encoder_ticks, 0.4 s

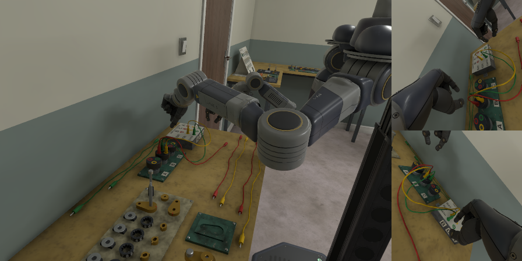R joints 1 16 -16 108 3 -74 -6, 525 -99 933, 24 -3 -97, 91 34 21, 8, tips 15 30 124, 15 64 126, 7 43 74, -10 40 66, -22 39 59. L joints 51 74 -83 84 91 -44 -42, 604 151 997, 36 -8 -93, -44 86 -25, 8, tips 15 -31 125, 15 -64 126, 7 -43 74, -10 -40 66, -22 -39 60. Torso joints 602. Base. Camera 268 914 1333, 28 -87 -40, -94 -33 6
2061,2235,1871,3277,2080,1206,1981,8,15,30,124,15,64,126,7,43,74,-10,40,66,-22,39,59,2627,2887,1102,3007,3082,1549,1569,8,15,-31,125,15,-64,126,7,-43,74,-10,-40,66,-22,-39,60,602,0,0,2048

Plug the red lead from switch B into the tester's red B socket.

2050,2183,1887,3332,1979,1114,2145,8,16,30,124,15,64,126,7,43,74,-10,40,66,-22,39,59,2711,2850,1109,3122,3089,1565,1459,8,15,-30,125,15,-64,126,6,-43,73,-10,-40,66,-21,-39,60,601,0,0,2048
